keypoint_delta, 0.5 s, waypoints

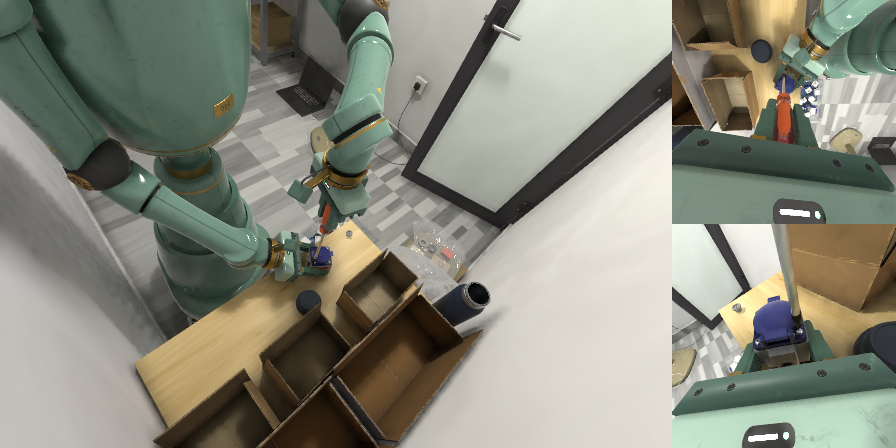R 99 693 346, 90 42 15, 16 1 -99, 51. L 77 462 322, -1 100 0, -47 0 88, 23. Base. Camera 1461, 16 82 55, 98 -20 0

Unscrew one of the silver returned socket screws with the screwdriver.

R500500500501500491498500510 L499500503534500479469500523
